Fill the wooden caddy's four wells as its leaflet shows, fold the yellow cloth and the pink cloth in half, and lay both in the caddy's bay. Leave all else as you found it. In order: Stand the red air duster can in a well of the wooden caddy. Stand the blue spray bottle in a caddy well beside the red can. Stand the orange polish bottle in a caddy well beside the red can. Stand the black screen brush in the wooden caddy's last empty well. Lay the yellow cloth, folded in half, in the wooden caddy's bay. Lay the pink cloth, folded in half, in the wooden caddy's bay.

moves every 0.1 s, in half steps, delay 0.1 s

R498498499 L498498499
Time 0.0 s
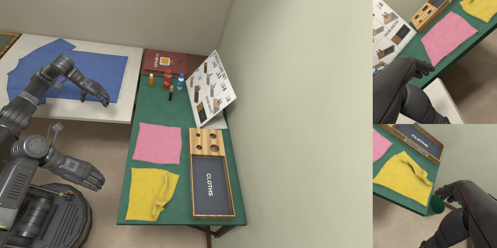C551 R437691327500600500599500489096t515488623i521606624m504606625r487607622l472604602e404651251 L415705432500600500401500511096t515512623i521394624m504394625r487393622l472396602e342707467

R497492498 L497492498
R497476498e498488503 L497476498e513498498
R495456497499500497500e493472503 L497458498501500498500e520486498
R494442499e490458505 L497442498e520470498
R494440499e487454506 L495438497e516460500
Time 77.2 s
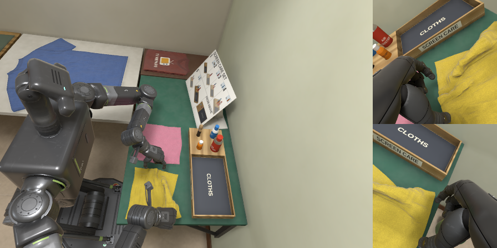C551 R507731309491598517600508504047t515504625i515590625m506544574r490540566l479539560e464672225 L499733364500599488400500498047t515496624i515410625m506456574r490460566l479460559e479698447

R466484510489502487500 L509476505504500500500
R482492506493502493500 L505488503
L502494501
hold
hold
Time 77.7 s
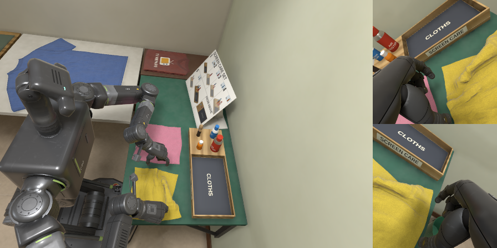C551 R501729310500600510600500501047t515504625i515590625m506544574r490540566l479539560e467672227 L501729364500600490400500498048t515496624i515410625m506456574r490460566l479461560e480696447

hold
R499510502 L498512499500506500500
R499524502500502500500 L497526498500510500500
R496542502 L495544497500514500500
R496552502500504500500 L496554495498516499500
R496558502 L498558496498514499500
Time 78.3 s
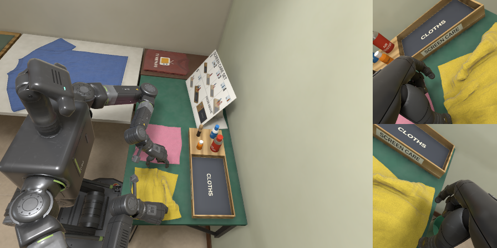C551 R501735310500600510600500500047t515504625i515590625m506544574r490540566l479539560e468676228 L500735364499600491400500505048t515496624i515410625m506456574r490460566l479461560e477699449

R497556501 L497556498498510499500e483518513
R497548501e503520507 L498550499
R500540500 L500540500500502500500
R500526500 L500528500
R499518502 L497518501
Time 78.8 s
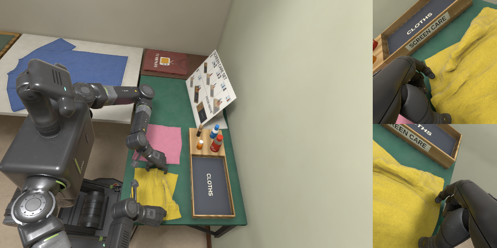C551 R501747310500600510600500499047t515504625i515590625m506544574r490540566l479539560e468682229 L500747363499600490401500512048t515496624i515410625m506456574r490460566l479461560e474703450

hold
L499502502
L499502502
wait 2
Rt500503499i500494500 Lt500495500i500506500
R499500502 L498502499
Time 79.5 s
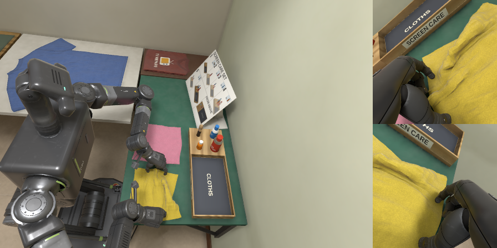C551 R501749310500600510600500499046t515505625i515589625m506544574r490540566l479539560e468682229 L500749363499599490401500512048t515496624i515410625m506456574r490460566l479461560e473703450

Rt500504500i500494500
Rt500506500i500494500 Lt500495500i500506500
Li500506500
Ri500494500 Lt501495500
Rt500505500i500494500 Lt501495500i500506500
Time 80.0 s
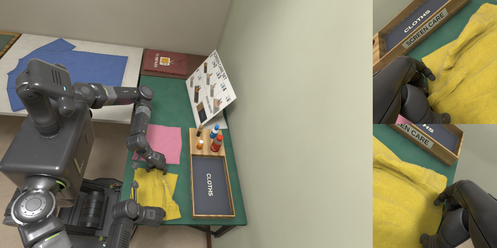C551 R501749311500600510600500499036t515511624i515581625m506544574r490540566l479539560e468682229 L500749363499599490401500512044t514495624i515415625m506456574r490460566l479461560e473703450

Lt501495500
Rt500504500i500495500 Lt501495500
R499500502502502501500t500504500i500495500 Lt500494500i500506500
Rt500504500i500495500
R500500500500500500500t500504500i500495500
Rt500504500 Lt501495500i501505500
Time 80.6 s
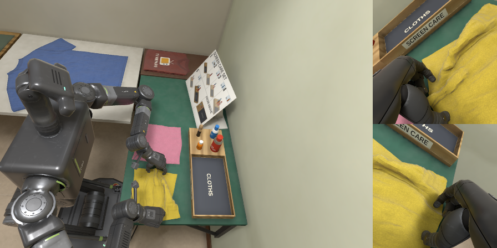C551 R501749311500599510600500499029t515516624i514578625m506544574r490540566l479539560e468683229 L500749363499599490401500512040t514492624i514418625m506456574r490460566l479461560e473703450

Rt500504500i500495500 Lt501495500i501505500
Rt500504500i500494500 Lt501494500
Rt500504500 Li500505500
Rt500504500i501494500
Rt500504500i501493500 Lt500495500i500505500
R497500501t500504500 Lt500495500i501500500
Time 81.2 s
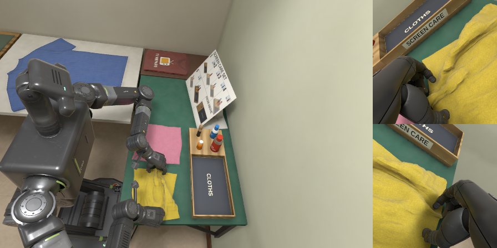C551 R501749311500599510600500499024t515520624i515574626m506544574r490540566l479539560e468682229 L500749363499599490401500512036t515489624i515420625m506456574r490460566l479461560e473703450

Rt500504500i500492499 Lt500495500
Rt500504500i500492499
Rt500505500i500493500 Lt500495500
Rt500505500i500494500
Rt500505500i500493500 Lt500495500
